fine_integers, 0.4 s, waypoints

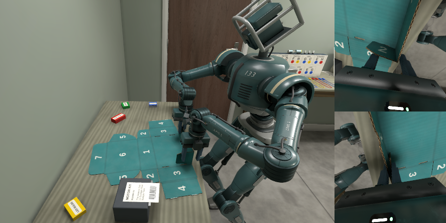R 381 -31 55, 9 0 -100, 99 -7 9, 9. L 405 161 48, 11 0 -99, -99 6 -11, 55. Base. Camera 682 750 635, -24 -84 -49, -97 26 2
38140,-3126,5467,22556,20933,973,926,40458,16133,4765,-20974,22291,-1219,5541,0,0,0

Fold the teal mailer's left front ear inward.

38115,-3128,5520,22480,21015,1027,0,39948,11445,4774,-21044,22259,-1189,3291,-10,-7,-2
